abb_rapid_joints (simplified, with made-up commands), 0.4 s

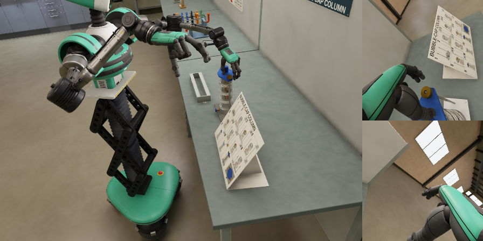R joints 75 70 -40 105 47 -74 29, 553 -405 1398, 47 -25 -85, 86 -8 50, 96, tips 15 -10 123, 24 103 125, 6 103 125, -10 40 66, -22 39 59. L joints 76 45 -77 83 79 -53 0, 590 163 1083, 1 0 -100, -80 60 0, 70, tips 15 -4 125, 24 -89 125, 6 -90 125, -10 -40 66, -21 -39 60. Torso joints 406. Base. Camera 765 -1127 1740, -28 76 -58, 96 27 -11
T_ROB_R: MoveAbsJ [74.9,69.9,-39.7,105.3,47.4,-74.5,29.0], v10, fine, tool0;
T_ROB_R: g_MoveTo 96.0;
T_ROB_R: Set_thumb [15.3,-9.5,123.5];
T_ROB_R: Set_index [23.7,103.5,125.0];
T_ROB_R: Set_middle [6.1,103.4,125.1];
T_ROB_R: Set_ring [-9.8,40.2,65.7];
T_ROB_R: Set_little [-21.7,38.9,59.5];
T_ROB_L: MoveAbsJ [75.7,45.3,-77.4,83.0,79.4,-53.5,-0.5], v10, fine, tool0;
T_ROB_L: g_MoveTo 70.2;
T_ROB_L: Set_thumb [15.4,-4.3,124.7];
T_ROB_L: Set_index [23.6,-89.2,125.4];
T_ROB_L: Set_middle [6.3,-89.8,125.1];
T_ROB_L: Set_ring [-9.7,-40.1,65.7];
T_ROB_L: Set_little [-21.4,-38.9,59.9];
Set_torso [406.0];
Set_base [0.0,0.0,0.0];

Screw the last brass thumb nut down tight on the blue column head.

T_ROB_R: MoveAbsJ [75.0,70.0,-39.7,105.4,47.4,-74.6,29.1], v10, fine, tool0;
T_ROB_R: Set_thumb [15.4,-9.5,123.8];
T_ROB_R: Set_index [23.7,103.4,125.0];
T_ROB_R: Set_middle [6.0,103.3,125.1];
T_ROB_R: Set_ring [-9.9,40.2,65.8];
T_ROB_R: Set_little [-21.4,38.9,59.5];
T_ROB_L: MoveAbsJ [78.4,52.0,-76.8,93.3,79.9,-53.7,4.1], v150, fine, tool0;
T_ROB_L: g_MoveTo 70.5;
T_ROB_L: Set_thumb [15.7,-3.9,124.9];
T_ROB_L: Set_index [23.5,-90.0,125.5];
T_ROB_L: Set_middle [6.6,-89.8,125.5];
T_ROB_L: Set_little [-21.2,-39.0,60.0];
Set_base [-0.1,0.1,0.0];
